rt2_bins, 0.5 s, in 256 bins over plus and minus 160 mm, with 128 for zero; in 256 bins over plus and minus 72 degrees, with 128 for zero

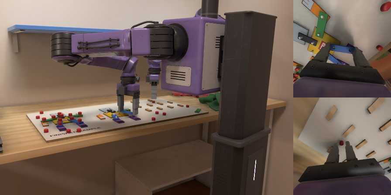R 489 -163 50, 1 0 -100, -70 71 0, 24. L 363 123 37, 1 0 -100, -98 -21 -1, 71. Base. Camera -518 834 321, 72 -67 -19, -68 -73 1

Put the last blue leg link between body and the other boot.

0 128 128 128 128 128 128 189 128 128 127 128 128 128 89 128 128 128
